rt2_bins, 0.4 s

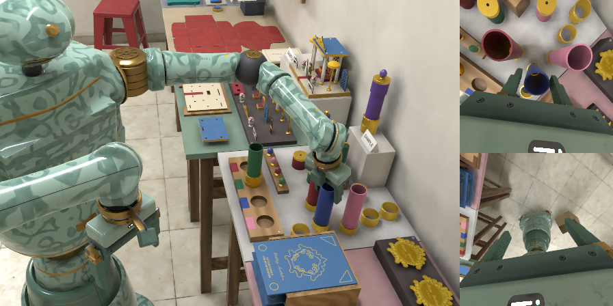R 435 -96 284, 0 0 -100, 0 -100 0, 110. L 558 460 130, 6 26 -96, 98 -21 0, 55. Base. Camera 885 -413 941, -47 63 -61, 78 62 4

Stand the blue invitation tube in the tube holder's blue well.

0 128 128 128 128 128 128 0 128 128 127 128 128 128 173 128 128 128
